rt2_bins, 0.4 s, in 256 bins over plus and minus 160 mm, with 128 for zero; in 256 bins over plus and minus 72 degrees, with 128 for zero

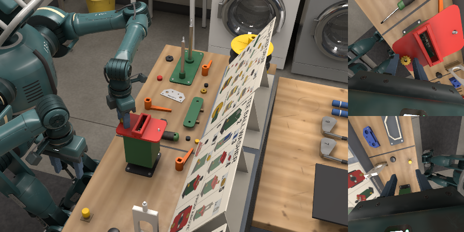R 379 -308 300, 1 0 -100, -100 1 -1, 50. L 397 3 196, 0 0 -100, 71 -70 0, 37. Base. Camera 823 -865 1137, -20 69 -69, 96 29 1

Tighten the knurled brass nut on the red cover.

0 128 128 128 128 128 128 138 128 128 129 128 127 213 168 128 128 128
